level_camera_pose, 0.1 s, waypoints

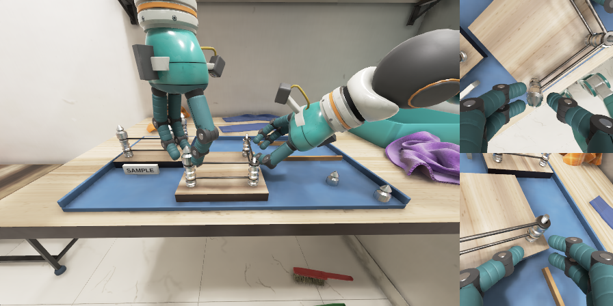R 67 150 305, -56 64 53, 35 -39 85, 27, tips 0 -23 145, 12 22 147, -12 22 147. L -64 108 211, 0 100 0, 75 0 -66, 23, tips 0 21 145, 12 -19 147, -12 -20 146. Base. Head -1 28. Camera 201, 0 46 89, 100 0 0
R517537326444564553535461585027t500500500i500500500m500500500 L484527303500600500575500434023t500500500i500500500m500500500 B500500500 E500500

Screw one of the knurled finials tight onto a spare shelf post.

R517539326444564552535461585033t500494502i500499500m500499500 L484527303500600499600500497024t500501500i500500499m500499500 E500499
